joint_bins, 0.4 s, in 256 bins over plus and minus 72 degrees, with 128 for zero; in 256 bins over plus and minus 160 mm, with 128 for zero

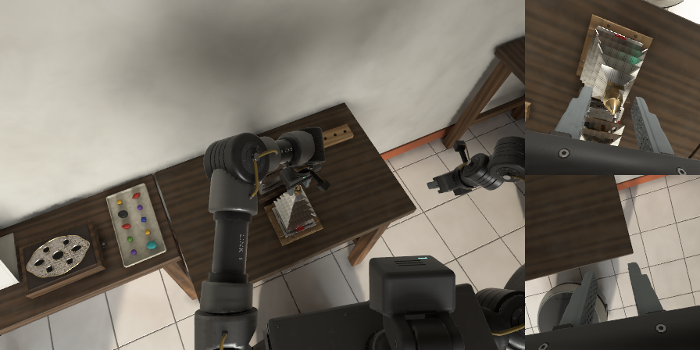R joints 106 68 -115 124 -63 -14 -49, 477 -399 1052, 35 8 -93, 20 -98 0, 36. L joints 110 -8 -132 83 -47 25 -157, 546 11 1030, 0 0 -100, -35 94 0, 46. Torso joints 848. Base. Camera 39 190 2095, 47 -6 -88, -17 -99 -2

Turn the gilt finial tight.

128 128 128 128 128 128 128 83 136 134 133 134 125 131 135 162 128 128 128 128
